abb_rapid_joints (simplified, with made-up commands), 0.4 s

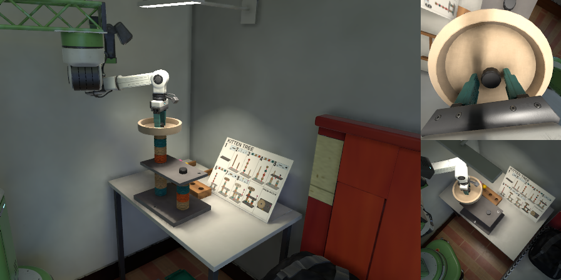R joints -89 75 86 116 -79 -100 -167, 657 192 1129, 0 0 -100, -62 -78 1, 52. Torso joints 594. Base. Camera 300 -1257 1541, 38 87 -31, 92 -39 4
MoveAbsJ [-88.6,75.1,85.7,115.8,-78.6,-100.3,-167.1], v10, fine, tool0;
g_MoveTo 52.3;
Set_torso [593.7];
Set_base [0.0,0.0,0.0];

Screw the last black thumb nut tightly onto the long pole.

MoveAbsJ [-88.6,75.2,85.6,115.8,-78.6,-100.4,-167.1], v10, fine, tool0;
g_MoveTo 30.3;
Set_base [-0.1,-0.1,0.0];
